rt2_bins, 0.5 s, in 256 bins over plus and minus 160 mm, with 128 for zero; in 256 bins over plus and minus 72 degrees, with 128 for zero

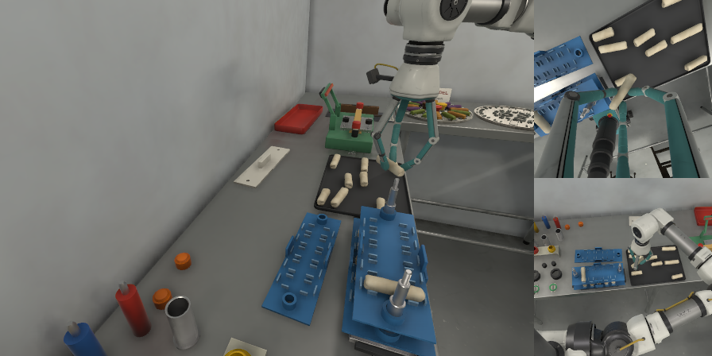R 448 -315 134, 0 0 -100, -77 -64 0, 22, tips 0 -18 199, 15 9 199, -15 8 199. Base. Camera 488 263 414, 35 -78 -52, -92 -40 -2

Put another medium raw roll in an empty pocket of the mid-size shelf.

0 123 171 155 128 128 165 244 128 128 128 128 128 128 128 128 128 128 128 128
